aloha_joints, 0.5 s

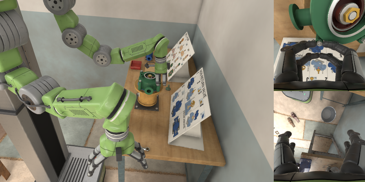R joints 24 -22 91 47 110 158 71, 445 -360 307, 0 -1 -100, 96 28 0, 126, tips 18 -82 142, 18 82 142, -18 82 142, -18 -82 142. L joints 4 13 27 74 134 131 34, 594 231 209, 17 -1 -98, 9 100 1, 13, tips 19 14 131, 18 -15 130, -18 -7 131, -18 7 131. Torso joints 829. Base. Camera 511 -654 836, -6 78 -62, 99 11 5
[0.076, 0.235, 0.468, 1.285, 2.336, 2.281, 0.585, 0.10, 0.019, 0.014, 0.131, 0.018, -0.015, 0.130, -0.018, -0.007, 0.131, -0.018, 0.007, 0.131, 0.414, -0.379, 1.593, 0.825, 1.923, 2.766, 1.235, 1.00, 0.018, -0.082, 0.142, 0.018, 0.082, 0.142, -0.018, 0.082, 0.142, -0.018, -0.082, 0.142, 0.829, 0.000, 0.000, 0.000]

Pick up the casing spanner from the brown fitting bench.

[0.076, 0.235, 0.467, 1.285, 2.338, 2.279, 0.587, 0.00, 0.018, -0.006, 0.118, 0.018, 0.013, 0.111, -0.018, 0.019, 0.110, -0.018, -0.019, 0.110, 0.414, -0.378, 1.593, 0.825, 1.923, 2.766, 1.235, 1.00, 0.018, -0.083, 0.141, 0.018, 0.082, 0.142, -0.018, 0.082, 0.142, -0.018, -0.082, 0.142, 0.829, 0.000, 0.000, 0.000]
